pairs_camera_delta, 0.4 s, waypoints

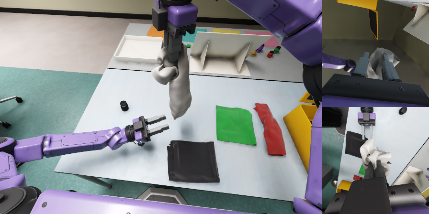R 29 -140 381, 0 58 82, -45 -73 52, 8. L 14 61 571, 95 -32 -4, -24 -79 56, 35. Base. Head 6 54. Camera 684, 0 -58 -81

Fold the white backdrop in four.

R: position x=+0 y=+0 z=+0 rotation rx=+0.0 ry=-0.1 rz=-0.1 grip=-3 | L: position x=+30 y=-8 z=-6 rotation rx=+0.0 ry=+0.0 rz=+0.0 | base forward=+0 left=+0 turn_left=+0.0
